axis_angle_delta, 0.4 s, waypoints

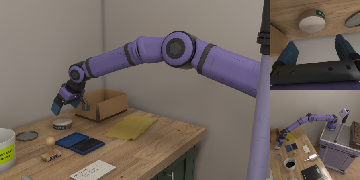R 854 646 94, 34 40 -85, -76 65 0, 93. Camera -335 513 500, 95 -13 -27, -13 -99 1

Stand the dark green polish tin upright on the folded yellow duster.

position: 0.8 0.9 -3.4; rotation: 0.81 -0.34 -0.47 0.3
